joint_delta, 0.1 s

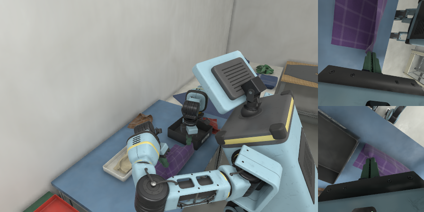R joints 127 12 -86 110 99 -92 -124, 384 20 90, -1 1 -100, -67 74 2, 2. L joints 132 56 -96 112 123 -93 -34, 401 228 98, -37 -21 -90, -93 6 37, 2. Torso joints 363. Base. Camera 37 838 821, 47 -72 -50, -84 -54 -1

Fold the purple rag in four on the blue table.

R493507495477491499481501 L488446493429497463475501 B500500500
